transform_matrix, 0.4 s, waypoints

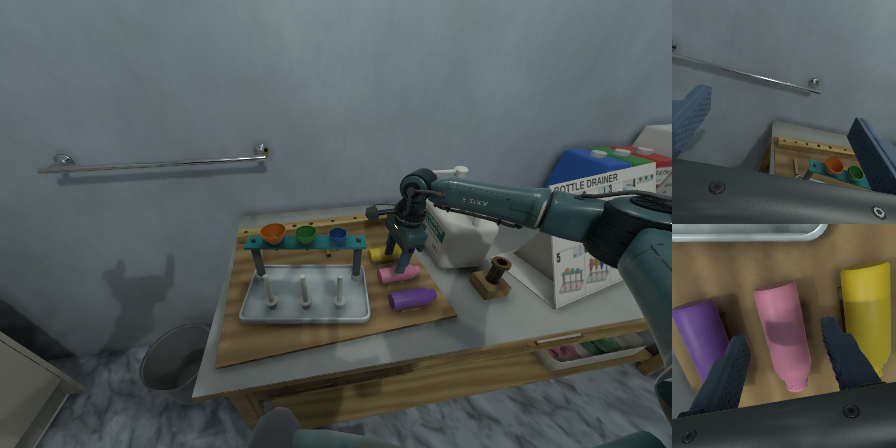R 512 -255 82, 0 10 -99, 100 2 0, 57. L 322 314 525, 98 -11 -17, -10 -99 7, 110. Base. Head -12 36. Camera 115 -18 513, 79 -17 -59, -21 -98 0
right matrix: -0.021 1.000 0.002 0.512 0.995 0.020 0.103 -0.255 0.103 0.004 -0.995 0.082; gripper: 0.057
left matrix: 0.172 -0.098 0.980 0.322 0.048 -0.993 -0.107 0.314 0.984 0.065 -0.166 0.525; gripper: 0.110
base: 0.000 0.000 0.000
head: -0.208 0.630

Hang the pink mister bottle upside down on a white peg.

right matrix: -0.012 1.000 0.005 0.508 0.994 0.011 0.111 -0.271 0.111 0.006 -0.994 0.026
